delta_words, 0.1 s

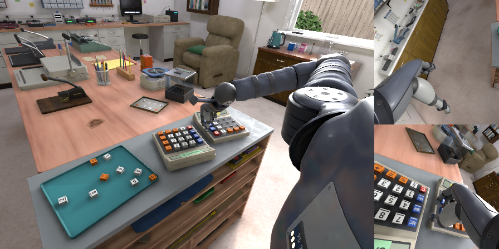R 101 458 694, 0 100 0, -23 0 97, 13, tips 15 28 124, 16 67 125, 6 44 74, -10 40 66, -22 39 59. L -258 241 -26, 0 100 0, 98 0 -19, 96, tips 15 12 123, 21 -106 124, 4 -106 125, -13 -107 122, -28 -104 102. Base. Camera 534, 3 55 84, 100 -6 0

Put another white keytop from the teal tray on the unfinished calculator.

R left 40 near 28 cw 4 close 1t500499500i499501500m500500501r500500501l500500499 L right 0 B500500500
